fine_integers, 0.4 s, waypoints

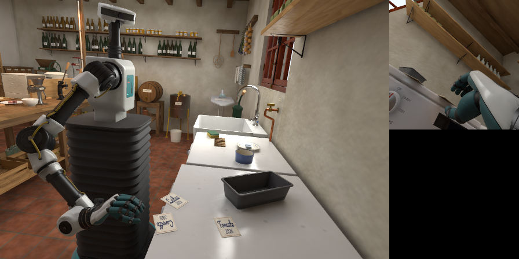R 292 -484 3, 97 -2 -26, 26 0 97, 36, tips 15 22 125, 21 73 125, 4 73 125, -13 73 122, -28 75 109. Camera 500 -1044 452, -8 96 -26, 99 10 7
29248,-48381,259,14088,13849,10614,3616,1498,2151,12454,2051,7282,12537,398,7251,12525,-1264,7255,12153,-2765,7500,10950

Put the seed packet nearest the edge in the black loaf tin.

32360,-48556,305,14096,13862,10607,2355,1501,2899,12456,2150,6560,12540,400,6534,12528,-1264,6533,12156,-2772,6870,10951
